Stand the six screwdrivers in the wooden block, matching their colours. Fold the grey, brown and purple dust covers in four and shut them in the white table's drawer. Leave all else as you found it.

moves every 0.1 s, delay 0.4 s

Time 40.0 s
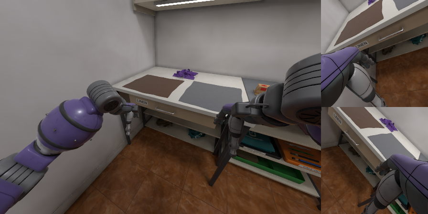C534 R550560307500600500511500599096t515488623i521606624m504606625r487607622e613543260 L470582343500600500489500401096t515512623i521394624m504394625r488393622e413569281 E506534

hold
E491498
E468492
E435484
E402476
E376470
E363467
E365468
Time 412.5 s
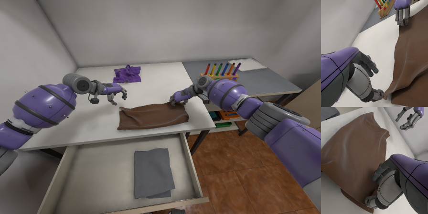C548 R532625372497596529400498495040t515519624i521574625m504574625r487575622e575559295 L445604358498599515433510426040t515481624i524425625m507426625r490460566e397565267 E500549

R497475499498500499500
R490481490496499499500
R483488483495498499500
R480492479494498499500e514497496
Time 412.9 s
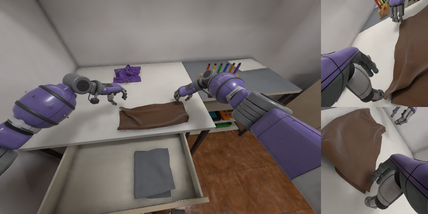C548 R538619378497595530400498495040t515519624i521574625m504574625r487575622e571554298 L445604358498599515433510426040t515481624i524425625m507426625r490460566e397564267 E500549

R480492481494498499500
R482492483495499500500
R484493485496499500500
R489496488496499499500
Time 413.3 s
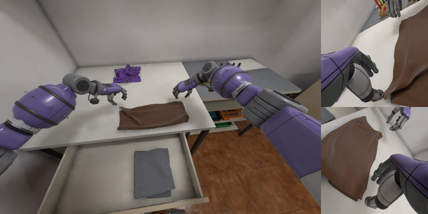C548 R532612373498597524400499493040t515519624i521574625m504574625r487575622e577553297 L445604358498599515433510426040t515481624i524425625m507426625r490460566e397565267 E500549

R492497492
R496498496499499500500
hold
hold
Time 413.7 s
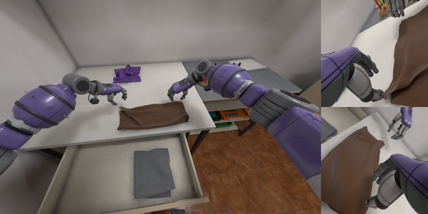C548 R525608365498599517400500491040t515519624i521574625m504574625r487575622e579552297 L445604358498599515433510426040t515481624i524425625m507426625r490460566e397565267 E500549

hold
R494501495498500500500 L506501503499504500500
R489501488497500500500 L513502505498509500500
R484502483497499500500 L519503507496512501500
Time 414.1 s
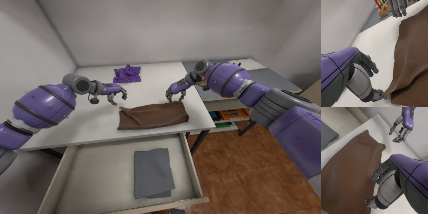C548 R524608364499599515400500490040t515519624i521574625m504574625r487575622e579552297 L445604358498599515433510426040t515481624i524425625m507426625r490460566e397565267 E500549

R482502480496499500500 L522504508496514501500
R480502478495499500500 L524504509496515501500
R479503477495499500500e501500500 L525504509495515501500
R480503478496500499500 L525503510495515500500
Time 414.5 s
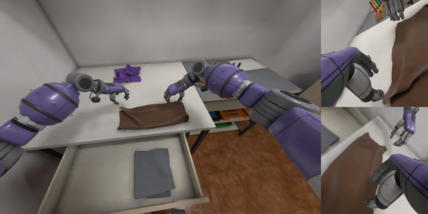C548 R519608359499599512401500490040t515519624i521574625m504574625r487575622e580552296 L450605359499599512425507434040t515481624i524425625m507426625r490460566e402565272 E500549

R480502478496500500500 L525504509496515500500
R479503479496499500500 L525505508497514501500
R479505480496499500500 L526506508497513501500
R478509482497499500500 L526507506499512501500
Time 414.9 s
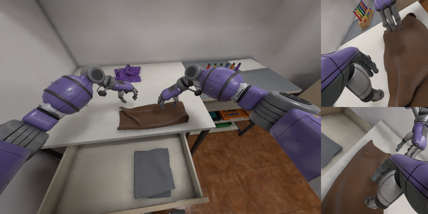C548 R511609349500600505401500489040t515519624i521574625m504574625r487575622e580553296 L460606363501600505412503452040t515481624i524425625m507426625r490460566e413564283 E500549

R478513486 L527509504501510501500
R477516488 L527511504502508500500
R479518489 L526510504502508500500
R487520493 L524509503501508500500
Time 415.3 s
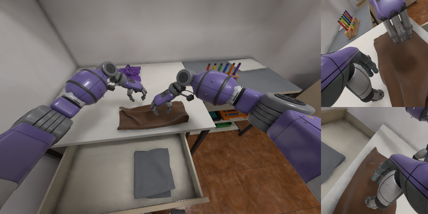C548 R501612340500600500401500488040t515519624i521574625m504574625r487575622e577555296 L472609366500600501404500471040t515481624i524425625m507426625r490460566e426562292 E500549

R495519498 L520507503501506501500
R498516499 L515506502501504501500
R499512499 L511504501501503500500
L505502501
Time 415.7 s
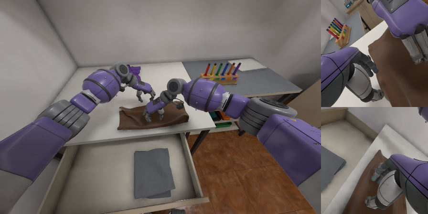C548 R493619336500600500401500487040t515519624i521574625m504574625r487575622e572560296 L483614368500600503401500483040t515481624i524425625m507426625r490460566e437561296 E500549

R500502500
L500500500
hold
hold
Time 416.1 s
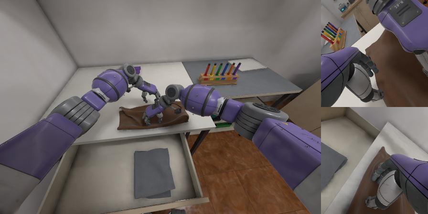C548 R492625335500600500401500487040t515519624i521574625m504574625r487575622e571562295 L488615368500600504401500488040t515481624i524425625m507426625r490460566e442560298 E500549

R501501500
R500503500
R500504500
R500504500
R500505500
Rt499501500
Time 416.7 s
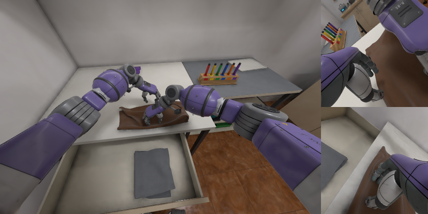C548 R493625336500600500401500487040t515519624i521574625m504574625r487575622e571563295 L488615368500600504401500488040t515481624i524425625m507426625r490460566e442560298 E500549

hold
R501504500t499503500i500498500m500498500r500496500
Rt499505500i500496500m500496500r500494500
hold
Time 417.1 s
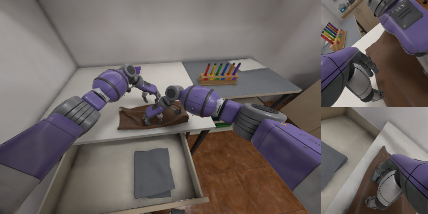C548 R492626336500600500401500488041t516518624i521574625m504574625r487575622e570563295 L488615369500600504401500488040t515481624i524425625m507426625r490460566e442560298 E500549

Rt500505500i500496500m500496500r500494500
R500503500i500496500m500496500r500494500
Rt500505500i500496500m500496500r500494500
Ri500496500m500496500r500494500
R501504499t500505500i500496500m500496500r500494500
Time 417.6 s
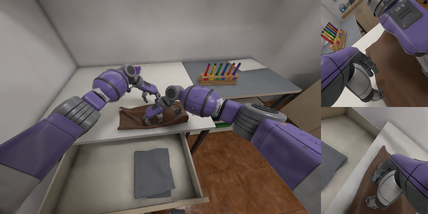C548 R492626336500600500401500487035t515521624i521571625m504571625r487569622e570563295 L488615368500600504401500488040t515481624i524425625m507426625r490460566e442561298 E500549

Rt500506500i500496500m500496500r500494500
Ri500495500m500496500r500494499
Rt500507500i500495500m500496500r500494499
R500504499t500502500i500495500m500496501r500494500
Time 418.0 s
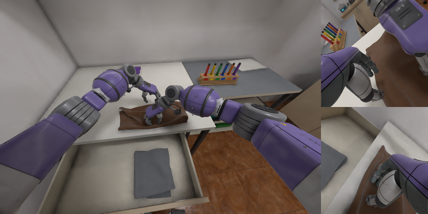C548 R492626336500600500401500488028t515523625i521567625m504566625r487562622e570563295 L488615368500600504401500488040t515481624i524425625m507426625r490460566e442560298 E500549

Ri500494500m500496500r500495500
Rt500501499i500494500m500495500r500495500
R500503500i500494500m500494500r500495500
Ri500493499m500495500
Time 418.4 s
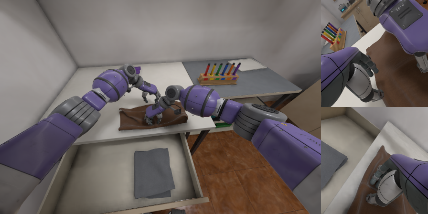C548 R493625336500600500401500488021t515526625i521562626m504561625r487554621e570563295 L488615369500600504401500488040t515481624i524425625m507426625r490460566e442560298 E500549

R501504500i500492499m500495500
Ri500493499m500494500
Ri499493499
R502505499t500503500
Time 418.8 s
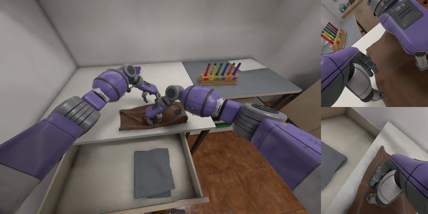C548 R492625336500600500401500487015t515526624i522556626m504555626r487548622e570563295 L488615368500600504401500488040t515481624i524425625m507426625r490460566e442560298 E500549

Rt502521495i498489496m500495497
Rt504538485i498483491m501491494
Rt507547475i497477486m502487492
hold
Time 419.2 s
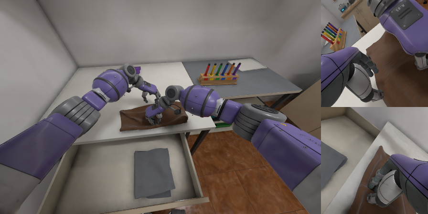C548 R492626336499600500401499487008t515526624i521549625m504549626r487547622e570563295 L488615368500600504401500488040t515481624i524425625m507426625r490460566e442560298 E500549

hold
Rt508540477i496475485m502488494
Rt508541476
hold
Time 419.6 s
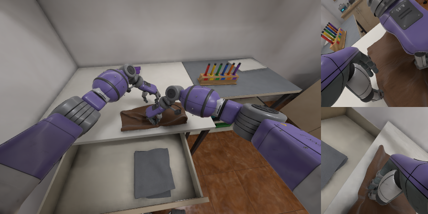C548 R493626336500600500401500487000t514536623i521546624m504546623r487547622e570563295 L488615368500600504401500488040t515481624i524425625m507426625r490460566e442560298 E500549

Rt508541476
hold
R500500499
R500499497
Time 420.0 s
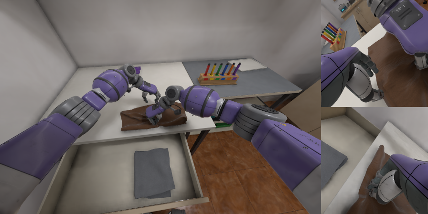C548 R493626336500600500401500487000t514537623i521547624m504546624r487547622e570563295 L488615368500600504401500488040t515481624i524425625m507426625r490460566e442560298 E500549

R500499496499501500500
R501498495
R501498494
R501499494
R500500495
